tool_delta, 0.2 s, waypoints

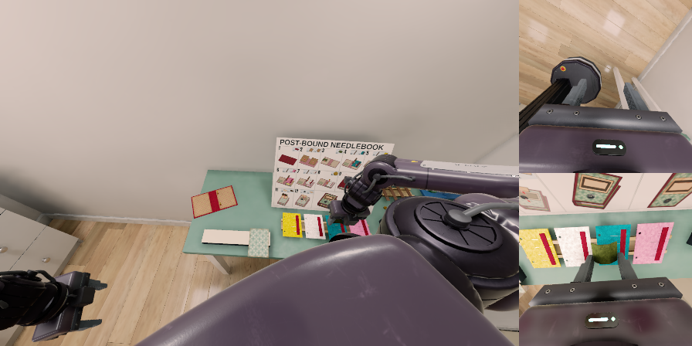R 288 612 254, 0 100 0, 100 0 -3, 44. L -422 566 11, 0 100 0, -34 0 94, 70. Base. Head -29 52. Camera 1485, 0 78 62, 100 0 0

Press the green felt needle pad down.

R507438500500500495501 L499500500500500499499 B500500500 E501500
